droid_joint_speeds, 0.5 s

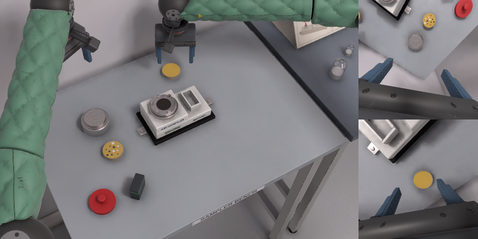R joints 98 11 -102 67 -79 83 -98, 937 69 76, 0 0 -100, 47 89 -1, 81. L joints 105 47 -95 80 99 -98 56, 901 381 232, 0 0 -100, -40 92 0, 110. Torso joints 566. Camera 116 528 1135, 49 -28 -83, -49 -87 1

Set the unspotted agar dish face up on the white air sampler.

[-0.02, -0.06, -0.06, -0.10, 0.04, -0.04, 0.01, 0.26, 0.00, 0.00, 0.00, 0.00, 0.00, 0.00, 0.00, 0.00, -0.003]
